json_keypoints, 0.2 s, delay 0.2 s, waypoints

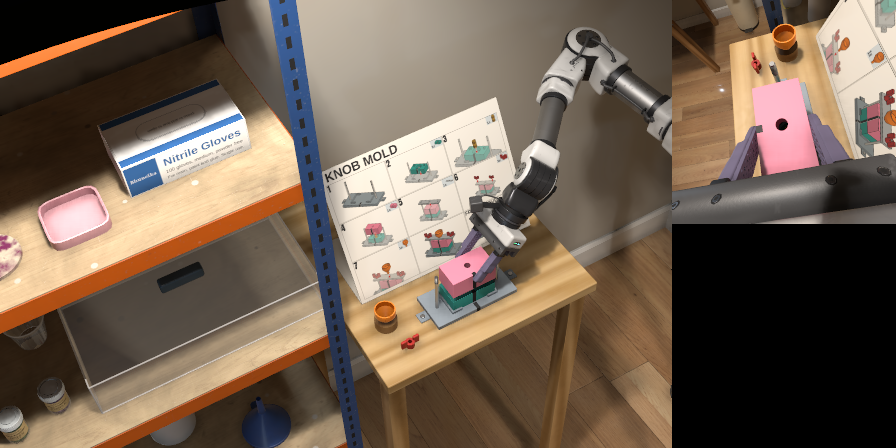R 667 263 99, 45 46 -77, 72 -70 0, 56. Base. Camera 405 1450 1611, 28 -61 -75, -94 -32 -9
{"arm": {"points": [614.0, 207.9, 191.8, 640.3, 289.2, 99.4, 694.6, 236.2, 99.4]}, "base": [0.0, 0.0, 0.000]}

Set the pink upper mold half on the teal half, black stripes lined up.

{"arm": {"points": [616.7, 204.6, 183.5, 646.2, 282.1, 91.0, 692.7, 237.9, 91.0]}, "base": [0.1, 0.0, 0.000]}
